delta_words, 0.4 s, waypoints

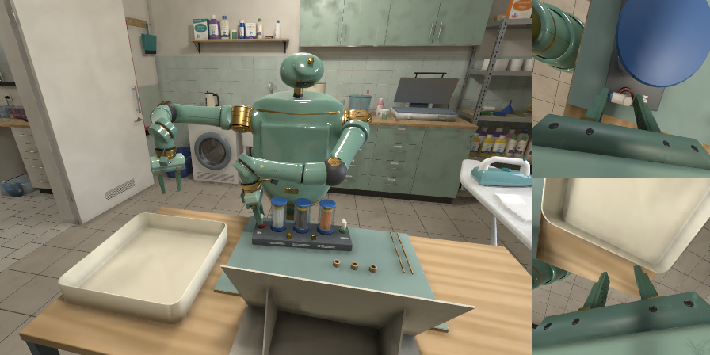R -343 432 897, -1 100 -1, -89 -1 -46, 43. L -21 542 877, 23 97 0, -11 2 -99, 44. Base. Camera 1479, 0 40 92, 100 0 0

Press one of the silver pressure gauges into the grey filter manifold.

R right 25 up 1 near 25 tipnear 2 cw 4 L right 8 up 84 near 1 ccw 5 B500500500
